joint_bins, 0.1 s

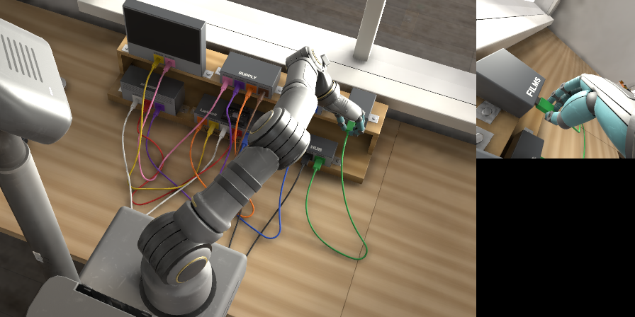R joints 30 59 40 71 -81 79 126, 577 -185 924, 9 -11 -99, -12 -99 10, 9, tips 10 31 104, 20 54 105, 5 50 104. Torso joints 581. Base. Camera -395 -268 2160, 53 19 -83, 39 -92 4

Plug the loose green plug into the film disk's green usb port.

131 125 128 134 128 126 130 0 128 128 128 128 128 128 128 128 128 128 128 128 128
